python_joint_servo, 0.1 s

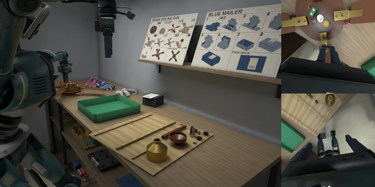R joints 150 20 -119 83 -36 97 -129, 404 -99 423, 0 0 -100, 0 -100 0, 110. L joints 95 120 -85 51 83 -96 165, 4 794 136, 1 -1 -100, 81 -58 2, 16. Torso joints 353. Base. Camera 443 -871 477, 10 96 -26, 99 -10 1
right.servo_j([2.616, 0.356, -2.082, 1.446, -0.631, 1.687, -2.257])
right.gripper.move(0.110)
left.servo_j([1.660, 2.086, -1.489, 0.883, 1.451, -1.668, 2.881])
left.gripper.move(0.016)
torso.move(0.353)
base.move(0.000, 0.000, 0.000)

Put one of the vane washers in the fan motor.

right.servo_j([2.615, 0.356, -2.082, 1.446, -0.631, 1.688, -2.257])
left.servo_j([1.671, 2.013, -1.518, 0.709, 1.441, -1.635, 2.863])
left.gripper.move(0.000)
